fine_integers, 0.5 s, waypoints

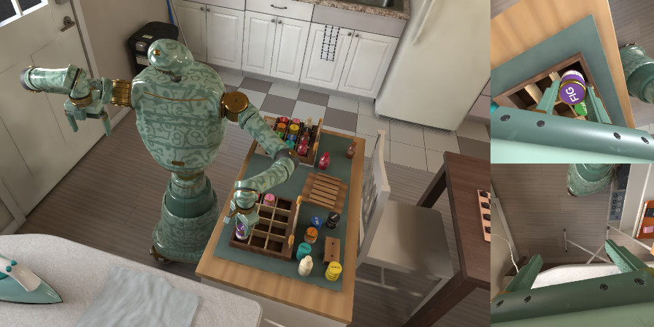R 331 -245 337, 0 0 -100, 0 100 0, 110. L 495 332 97, -1 0 -100, -74 -67 1, 44. Base. Camera 1227 354 1149, -71 -3 -70, -11 99 6
33123,-24494,33674,0,-31408,-3,11000,49544,33248,9664,28696,-12778,-196,4443,0,0,0

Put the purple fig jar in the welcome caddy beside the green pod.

33114,-24478,33679,-8,-31409,-1,11000,49534,33263,6879,28705,-12786,-175,4059,3,-2,-2
